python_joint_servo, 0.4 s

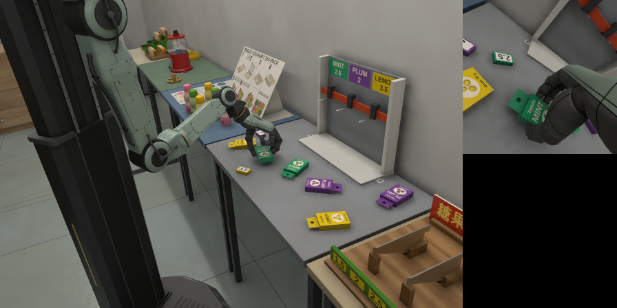R joints -76 2 104 154 79 -145, 276 456 39, 6 -7 -100, 79 61 1, 51, tips 19 20 149, 30 91 150, 8 91 150, -13 49 75. Torso joints 720. Base. Camera 807 -652 715, -45 75 -48, 88 47 -10
arm.servo_j([-1.324, 0.043, 1.812, 2.683, 1.378, -2.525])
arm.gripper.move(0.051)
arm.move_thumb(0.019, 0.020, 0.149)
arm.move_index(0.030, 0.091, 0.150)
arm.move_middle(0.008, 0.091, 0.150)
arm.move_ring(-0.013, 0.049, 0.075)
torso.move(0.720)
base.move(0.000, 0.000, 0.000)

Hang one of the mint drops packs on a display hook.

arm.servo_j([-1.330, 0.011, 1.839, 2.551, 1.212, -2.136])
arm.gripper.move(0.036)
arm.move_thumb(0.020, 0.029, 0.148)
arm.move_index(0.030, 0.085, 0.150)
arm.move_middle(0.008, 0.086, 0.149)
arm.move_ring(-0.013, 0.050, 0.070)
